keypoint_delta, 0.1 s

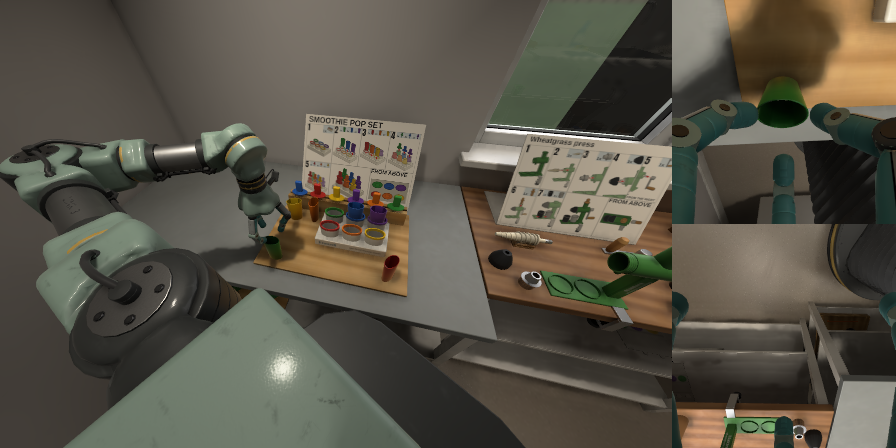R 504 333 -128, 0 100 0, -75 0 66, 142, tips 0 -82 147, 71 41 147, -71 41 147. L -183 459 402, 0 100 0, 97 0 24, 45, tips 0 31 147, 27 -15 147, -27 -16 147. Base. Head 41 47. Camera 591, 0 73 68, 100 0 0

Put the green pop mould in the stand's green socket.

R500500500 L500504500495500499504500501t500500500i500500500m500500500 B500500500
